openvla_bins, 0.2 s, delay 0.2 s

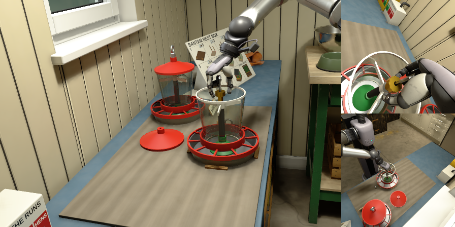R 155 -66 1028, 20 94 27, -96 24 -15, 24, tips 13 14 104, 12 65 105, 5 36 62, -8 34 55. Base. Camera 569, -10 -92 -39

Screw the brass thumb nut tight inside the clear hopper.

128 128 128 128 128 128 76 128 128 128 128 128 128 128 128 128 128 128 128 128 128 128
